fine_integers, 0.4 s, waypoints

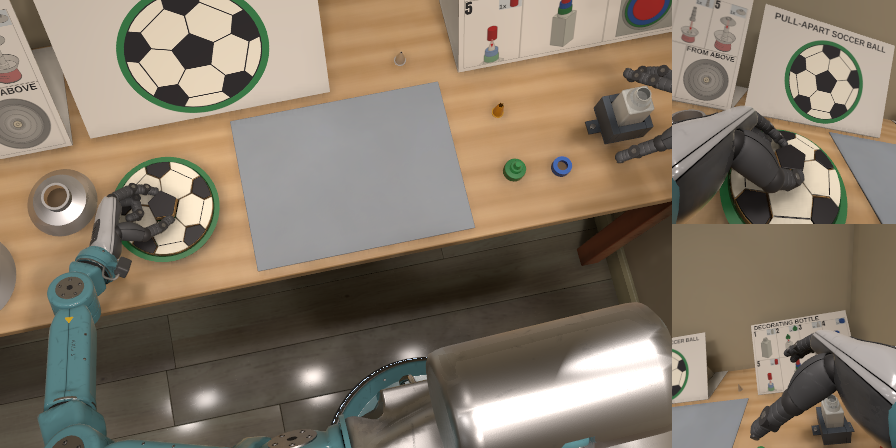R 437 -297 271, 36 72 -59, 92 -36 13, 96, tips 15 -12 123, 21 106 124, 4 106 125. L 523 398 41, 24 -78 -58, -95 -30 0, 24, tips 15 -19 124, 15 -73 125, 6 -44 66. Base. Camera 106 194 1352, 24 -5 -97, -22 -98 0
43709,-29683,27069,-20097,-14699,-11213,9600,1503,-1201,12308,2122,10563,12425,404,10632,12533,52297,39794,4074,19229,-14148,9982,2428,1543,-1912,12389,1491,-7313,12518,626,-4367,6609,0,0,0

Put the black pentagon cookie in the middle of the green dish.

43704,-29685,27066,-20096,-14697,-11214,9600,1500,-1198,12308,2123,10560,12426,403,10630,12534,52275,39746,3464,19243,-14170,9968,923,1518,-2455,12330,1598,-6791,12460,622,-4368,6687,0,-5,0
